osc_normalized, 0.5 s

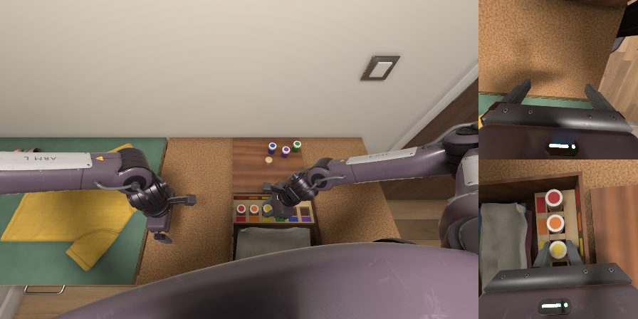R 368 -177 42, 10 42 -90, 97 -23 0, 31. L 371 139 137, 0 0 -100, -97 23 0, 110. Base. Camera 124 -17 799, 53 -12 -84, -23 -97 0

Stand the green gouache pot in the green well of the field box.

[0.001, -0.002, 0.017, 0.000, 0.000, 0.000, 0.20, 0.000, 0.000, 0.000, 0.000, 0.000, 0.000, -1.00, 0.000, 0.000, 0.000]
